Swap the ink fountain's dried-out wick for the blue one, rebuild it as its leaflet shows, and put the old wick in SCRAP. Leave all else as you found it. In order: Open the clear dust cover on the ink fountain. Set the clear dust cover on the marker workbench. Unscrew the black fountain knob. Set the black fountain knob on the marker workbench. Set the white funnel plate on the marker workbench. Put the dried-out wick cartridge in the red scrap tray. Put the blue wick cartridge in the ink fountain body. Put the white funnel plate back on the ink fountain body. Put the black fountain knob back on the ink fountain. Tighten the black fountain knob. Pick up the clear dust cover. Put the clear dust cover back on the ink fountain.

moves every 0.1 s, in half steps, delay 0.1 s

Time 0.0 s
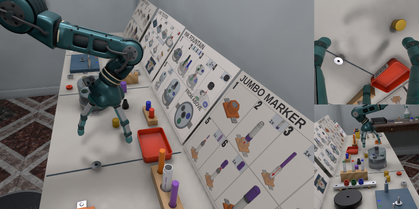C533 R472609385500600500594500534148t500416653i573542653m427542653e427528388

hold
R517482507504494498500t500506500i495497500m505497500
R544454517506484494500t500512500i490494500m510494500
R558434529510474492500t500511500i490494500m510494500
R557430538513468492500t500509500i491495500m509495500
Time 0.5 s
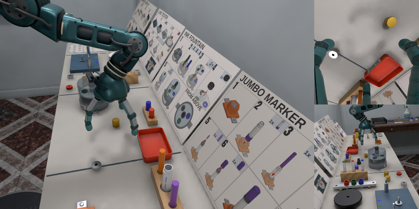C533 R479603387503600503591496542133t500425653i565538653m435538653e430524389

R554434548512460489500t500506500i491495500m509495500
R553434562513452487500t500505500i491495500m509495500
R547438574514444483500t500505500i491495500m509495500
R539444586513436480500t500507500i491495500m509495500
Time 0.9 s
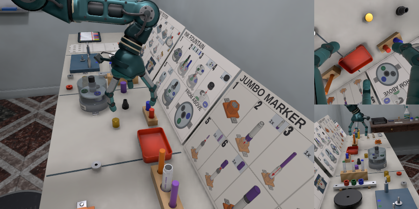C533 R492586401509598517568481571109t500434653i553531653m447531653e434517395

R516458588511432481500t500508500i490494500m510494500
R491470578507434483500t500508500i490494500m510494500
R468482570506436484500t500508500i490494500m510494500
R445488564502430482500t500508500i490494500m510494500
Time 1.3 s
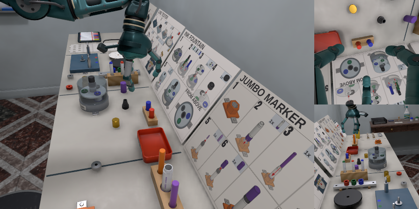C533 R491579419510595528523470593084t500444653i541524653m459524653e426527403

R426492561499424483500t500508500i489494500m511494500
R407498556494420484500t500509500i489494500m511494500
R396502548488416485500t500512500i489494500m511494500
R392506539484418487500t500512500i495497500m505497500
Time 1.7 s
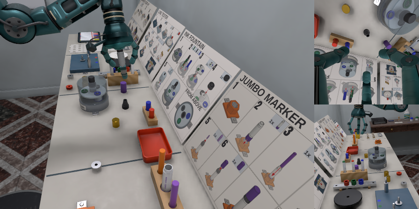C533 R475578430506595529471474592061t500454653i530517653m470517653e412541406

R399508529482422491500t500513499i496498499m504498499
R412510521480432494500t500503499i497498499m503498499
R426508518480440494500t500511496i484491493m516491493
R441506516482448495500t500503500i499500500m501500500
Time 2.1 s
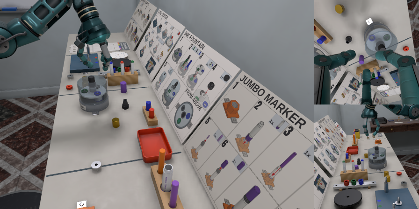C533 R453579436500599515422491561038t500467651i521512651m478512651e391554407

R453506517482456498500
R462506518482464498500t500501502
R471506519485468497500t500510496i487493494m513493494
R480504516489478498500t500522490i472484483m528484483
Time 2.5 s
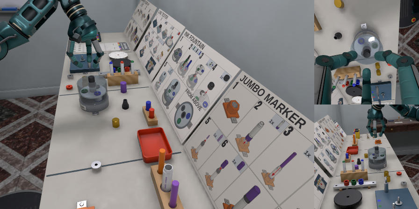C533 R444581439500600502407499537033t500473651i521512651m479512651e384556408

Rt500499501i504502501m496502501
hold
Ri517510508m483510508
hold
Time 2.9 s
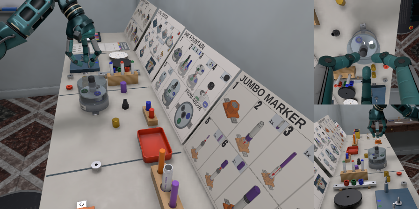C533 R443581440500600500406501533035t500473652i522513651m478513651e383556408

R502510504
R505526511
R506542516
R508550520502500501500
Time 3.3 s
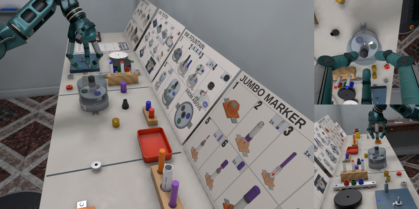C533 R444585441500600500406500533039t500472652i524514652m476514652e383556408

R506552516
R503548509
R501538503
R500526500
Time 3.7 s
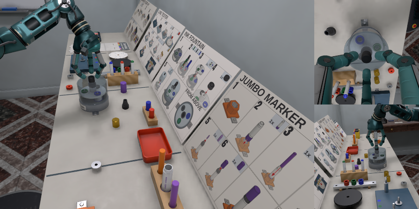C533 R445596444500600500406499533039t500472652i524514652m476514652e382557407

R500516500
hold
hold
hold
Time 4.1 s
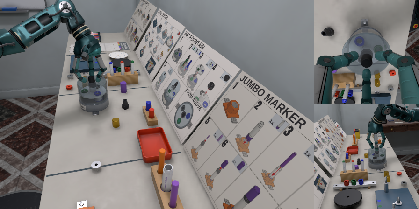C533 R445598444500600501406500533039t500472652i524514652m476514652e381557407

Rt500506500i495497500m505497500
Rt500512500i490494500m510494500
Rt500512500i490494500m510494500
Rt500503500i498499500m502499500
Rt500509495i488493493m511494493
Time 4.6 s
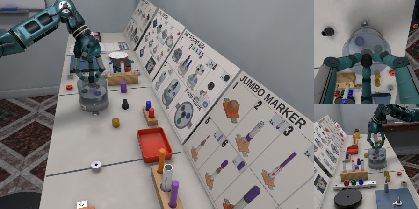C533 R445598444500600501406500533021t500482653i517510653m484509653e381557407

Rt500520488i475485482m524486483
Rt500529481i465480471m533481472
Rt500522486i472484480m526485481
Rt500519489i476486484m522487485
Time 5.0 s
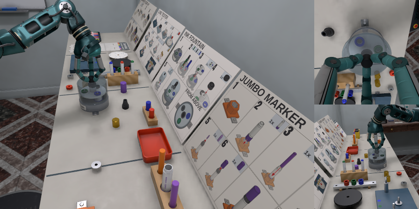C533 R445599444500600500406500533017t500483651i515509651m486508650e381557407

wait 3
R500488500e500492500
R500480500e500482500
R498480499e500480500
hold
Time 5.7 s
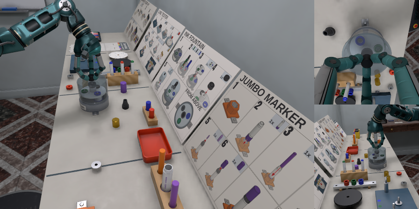C533 R445596444500600501406500533017t500484651i516509651m486508650e381554407

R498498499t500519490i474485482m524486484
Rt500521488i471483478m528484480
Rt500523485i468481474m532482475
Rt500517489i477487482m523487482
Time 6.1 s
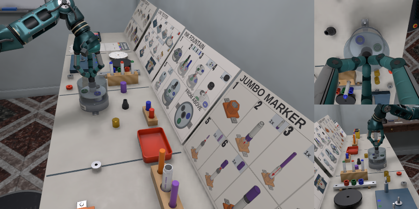C533 R445595444500600501406500533000t500493646i506503645m494503646e381554407

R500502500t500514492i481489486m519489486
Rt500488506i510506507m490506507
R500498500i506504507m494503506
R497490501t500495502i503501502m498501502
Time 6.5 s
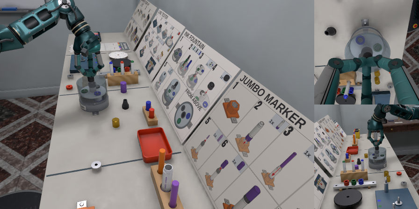C533 R445595444500600501406500533002t500489649i508504648m492504648e381554407

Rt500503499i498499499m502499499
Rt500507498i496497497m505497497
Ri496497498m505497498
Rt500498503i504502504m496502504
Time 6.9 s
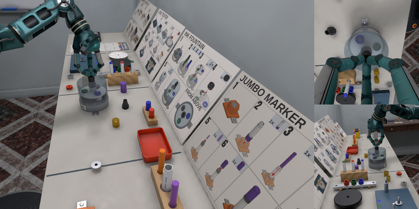C533 R445594444500600501406500533003t500488650i508504649m493504649e381554407

Rt500489503i511506504m488507504
Rt500486502i514508502m485508502
Ri511506501
hold
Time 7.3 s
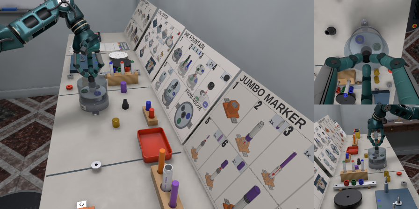C533 R445594444500600501406500533025t500478652i518510652m482510652e381554407

Rt500498500
hold
R500504500
R500514500
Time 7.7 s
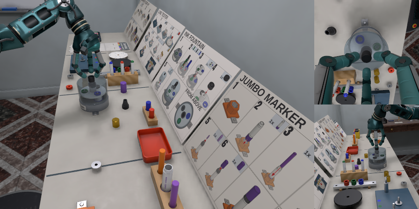C533 R445594444500600501406500533034t500475652i522512653m478513652e381554407

R501522498
R501522498
R500516500
hold
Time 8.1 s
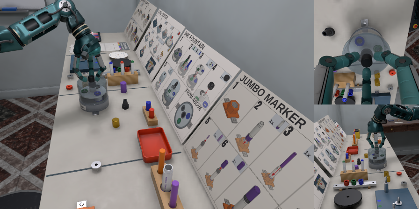C533 R445598444500600501406500533034t500475652i522513653m478513652e381555406

R500500500498500499500
Rt500502500i498499500m501499500
Rt500508500i493496500m506497500
Rt500512500i489494500m509495501
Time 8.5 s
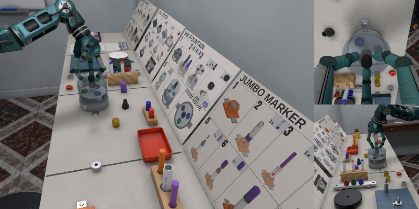C533 R445598444500600500406500533029t500478652i520511653m479512652e381555406

Rt500510500i493496500m510494500
R500500500t500499500i499500499m504497500
Rt500513493i482490489m516491490
Rt500525485i468482477m529483478
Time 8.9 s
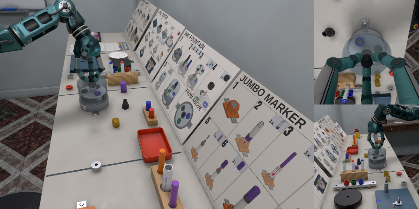C533 R445598444500600500406500533020t500482653i516509653m484509654e381555406

Rt500529483i465480473m532482474
Rt500528483
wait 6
R500494500
R500492500
R500490500t500529482i465479471m534481472
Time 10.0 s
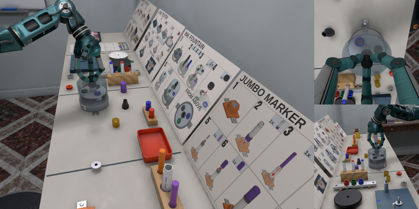C533 R445598444500600500406500533017t500484652i515509652m485509652e381555406

R500486500t500532478i461477465m537479466
R500482500t500535475i458475460m540477461
R500478500t500536473i457475457m541476458
R499474502
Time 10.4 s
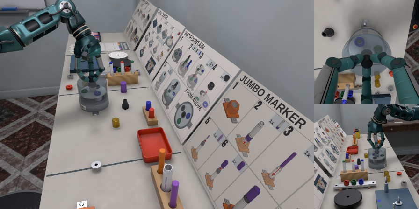C533 R445598444499600499406500533016t500484652i515508652m485508652e381555406

R494484498t500534476i459476461m539477463
R497492498t500529481i463479469m534480471
R501494498t500526484i466480473m532482475
Rt500528482i464479470m534481472
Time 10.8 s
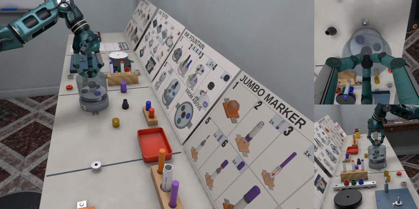C533 R445594444500600500406500533016t500484652i515509652m485508652e381554407

R500498500t500531479i461477465m537479467
Rt500534476i458476460m540477462
Rt500536474i457475457m541476459
R498496499
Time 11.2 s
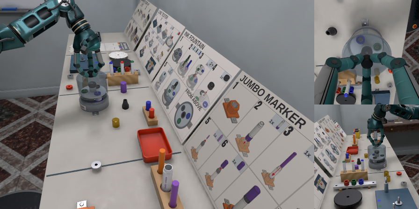C533 R445593444500600500406500533016t500484652i515508652m485508652e382554407

R500484500
R500468500
R500454500
R501444498
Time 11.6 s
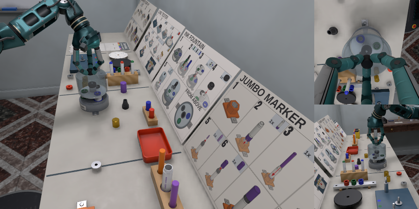C533 R445590444500600500406500533016t500484652i515508652m485508652e382554408

R501444491
R500452478
R499472454
R500494428500502500500
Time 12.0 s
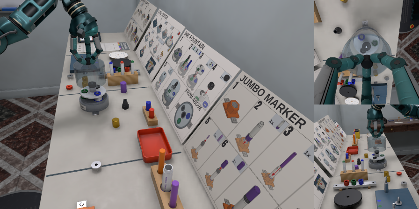C533 R445578441501600500406500533016t500485652i515508652m485508652e384553408

R498510405499504502500
R498516398
R498518395500502500500
R499518396500504500500
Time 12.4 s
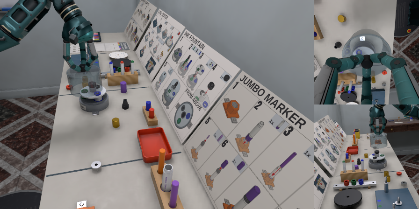C533 R445580424500600500406500535016t500485652i515508652m485508652e381556400

R499518396
R499518396498502499500
R499518396498502499500
R499518396500504500500
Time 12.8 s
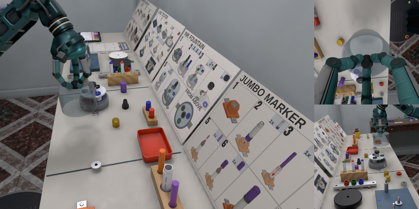C533 R445584401500600500407500537016t500485652i515508652m485508652e374559390

R499516396
R499518401498502499500
R500526421498502499500
R499538444
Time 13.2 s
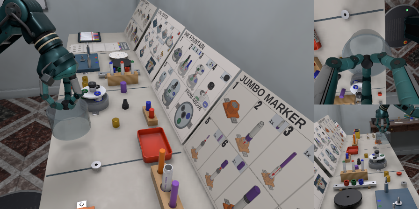C533 R445588377500600501408500539016t500485652i515508652m485508652e369560385

R497556472
R499566490
R500558500
R499542502498502499500
